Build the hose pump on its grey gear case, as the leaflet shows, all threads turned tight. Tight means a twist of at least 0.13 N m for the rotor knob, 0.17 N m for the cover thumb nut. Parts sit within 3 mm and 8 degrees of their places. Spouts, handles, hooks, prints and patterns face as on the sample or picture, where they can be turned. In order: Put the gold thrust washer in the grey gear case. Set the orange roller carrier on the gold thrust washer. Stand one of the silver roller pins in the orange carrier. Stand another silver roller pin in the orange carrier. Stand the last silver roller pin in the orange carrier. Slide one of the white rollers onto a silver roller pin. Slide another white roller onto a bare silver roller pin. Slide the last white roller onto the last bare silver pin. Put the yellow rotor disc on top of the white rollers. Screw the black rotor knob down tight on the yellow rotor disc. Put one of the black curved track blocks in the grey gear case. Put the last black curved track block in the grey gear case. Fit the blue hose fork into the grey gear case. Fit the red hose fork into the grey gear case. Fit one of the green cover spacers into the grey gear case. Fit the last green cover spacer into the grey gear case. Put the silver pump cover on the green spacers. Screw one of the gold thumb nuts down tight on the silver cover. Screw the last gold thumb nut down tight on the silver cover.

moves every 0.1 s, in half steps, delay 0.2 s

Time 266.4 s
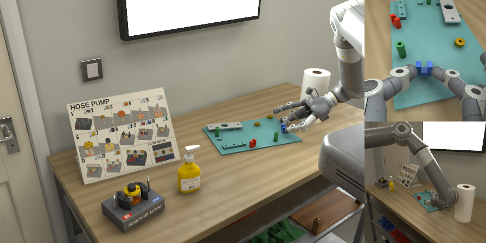C528 R603667556418557496494500600022t500475676i530595676m500520678r470603673e620553507

Ri500508496r500507495
R499506498501500502500i500506497r500506496
R499512498503500503500
R500514500
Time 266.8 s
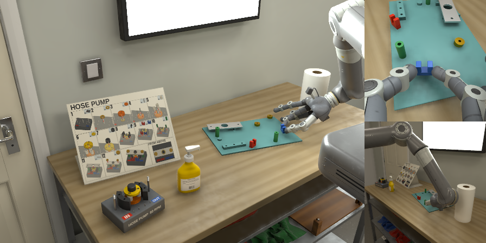C528 R603667556418557496495500600023t500475676i530602673m500521679r470608670e620553507

R500510500i500502499r500502498
R500508500
R500508500
Rr500497502
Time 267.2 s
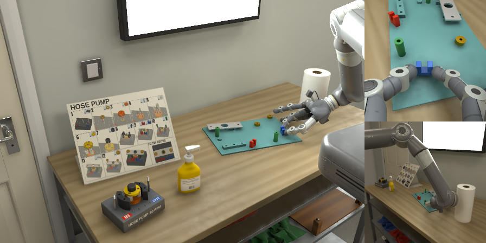C528 R603670556417556497495498600023t500475676i530606671m500521679r470613667e622556507

Rr500495503
Rm500493498
Rt500504498i500498501m500492497r500494504
Rt500503499m500494498r500496503
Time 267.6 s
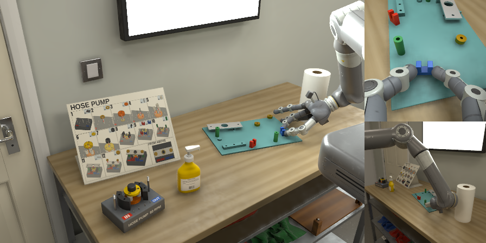C528 R603671557417556497495498600023t500475676i530607670m500521679r470613667e622557507

R499500498t500501500i500499500m500499500r500499501
R499498498t500499500i500501499m500501500r500501499
Rt500498500i500502499m500503500
R498494501t500496500m500504500
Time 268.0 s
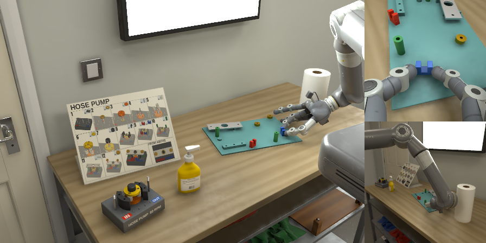C528 R603671556417556498496498600023t500474675i530605671m500520678r470612667e622556507

R500474500t500495500i500502499m500505500
R500458500499500496500i500509494m500507500r500506496
R498462501500500484500i500513491r500509493
R496478499500498471500i500513491m500503499r500509493
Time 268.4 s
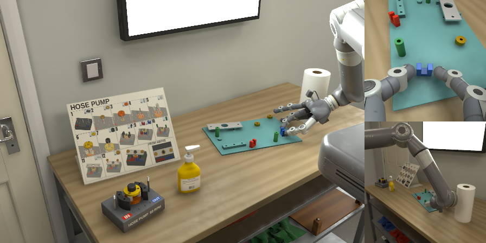C528 R603668556417556497496498600031t500471676i530607670m500525679r470612666e621554507

R494484500503498464500i500508493r500506495e420452478
R496486501503498464500i500504496r500504497e414458474
R496488499502500462500i500505496r500502498
R494490500502500462500i500505496r500501499
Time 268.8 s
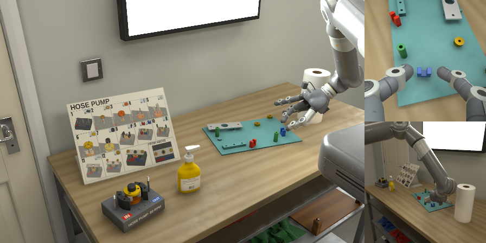C528 R602663556429570497495499600038t500468676i530621660m500530678r470622659e609543504

R494492500502498462500
R494492500502498462500i500503497
R492492500503498464500
R491494498502498462500
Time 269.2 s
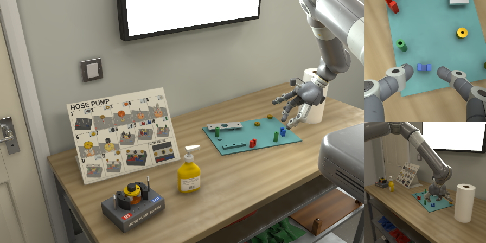C528 R602661556451587498494499600038t500468676i530623658m500530678r470624657e592536497

R489496499502498462500
R487498499504498462500e415518453
R487500499504500462500e414530451
R487502499502500462500e421538453
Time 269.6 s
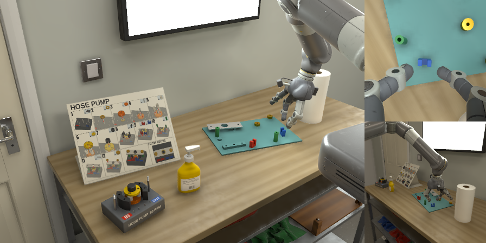C528 R601659556477597499493500600038t500468676i530625657m500530678r470624657e575535489

R487506499502498462500e428546455
R492508500503498466500e437550459
R496506499503498481500e465532476
hold
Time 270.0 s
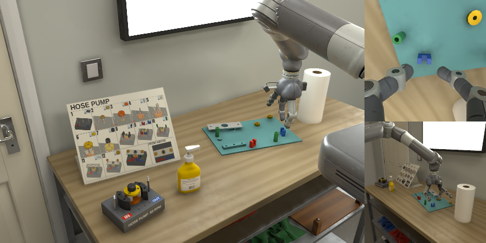C528 R599660556505600500493500600038t500468676i530625657m500530678r470624657e557542479

hold
hold
R498500501
hold
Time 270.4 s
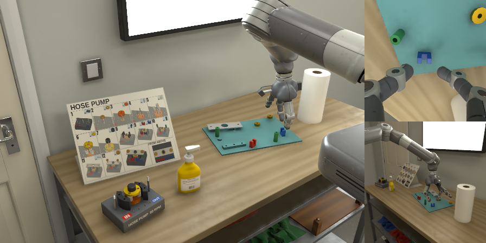C528 R599660556513599501492500600038t500468676i530625657m500530678r470624657e553546476

R499508498
R499522496499502498500
R497530497
R498532499500500500500
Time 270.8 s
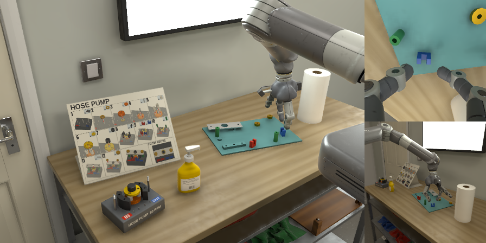C528 R598661556513599501492500600038t500468676i530625657m500530678r470624657e553546476

R499528498
R499524498
R500514500
hold
